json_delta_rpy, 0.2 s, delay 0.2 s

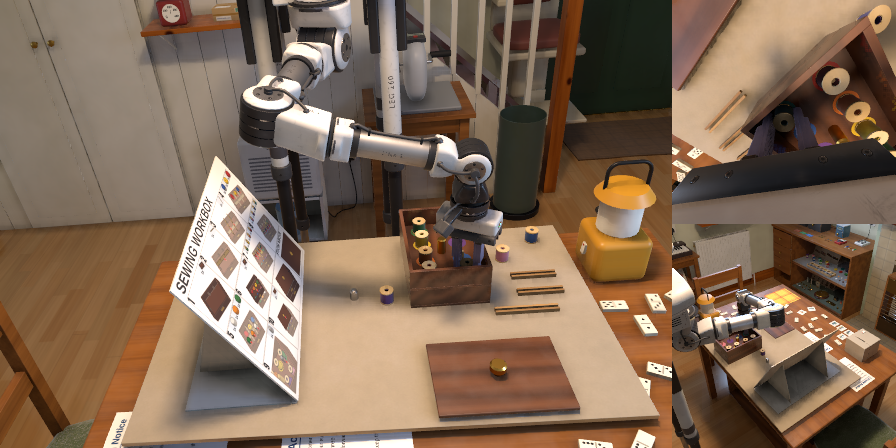R 646 251 100, 0 1 -100, -50 -87 0, 27. Base. Camera 1497 55 789, -83 -5 -56, 1 100 -9

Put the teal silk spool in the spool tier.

{"arm": {"grip": 0.38}}
